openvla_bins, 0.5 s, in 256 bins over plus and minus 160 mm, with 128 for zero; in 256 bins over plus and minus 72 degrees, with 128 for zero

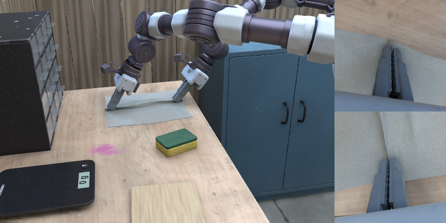R 23 -32 1224, -60 78 21, -23 -41 89, 2. L -188 -3 1183, -48 83 27, -23 -41 88, 2. Camera 495, -3 -90 -42

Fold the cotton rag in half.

127 113 121 128 128 128 13 126 112 121 128 128 128 0
